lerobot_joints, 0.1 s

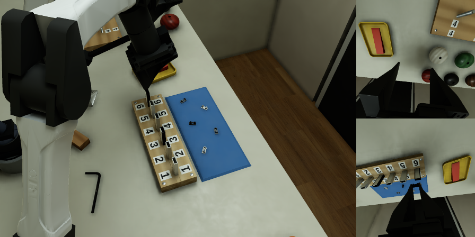R joints 52 33 65 76 102 51, 320 25 106, 24 -4 -97, 1 100 -4, 16. L joints 2 25 77 78 91 0, 398 293 109, 0 2 -100, 4 100 2, 75. Camera 233 -508 619, 19 61 -77, 94 -33 -2
{"right_j1.pos": 51.7, "right_j2.pos": 32.7, "right_j3.pos": 64.6, "right_j4.pos": 75.7, "right_j5.pos": 102.1, "right_j6.pos": 51.0, "right_grip.pos": 21, "left_j1.pos": 1.7, "left_j2.pos": 24.8, "left_j3.pos": 77.1, "left_j4.pos": 78.2, "left_j5.pos": 91.1, "left_j6.pos": -0.3, "left_grip.pos": 100}

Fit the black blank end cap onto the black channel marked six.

{"right_j1.pos": 51.7, "right_j2.pos": 33.2, "right_j3.pos": 64.1, "right_j4.pos": 75.9, "right_j5.pos": 102.1, "right_j6.pos": 51.2, "right_grip.pos": 15, "left_j1.pos": 1.7, "left_j2.pos": 24.8, "left_j3.pos": 77.1, "left_j4.pos": 78.2, "left_j5.pos": 91.1, "left_j6.pos": -0.3, "left_grip.pos": 100}
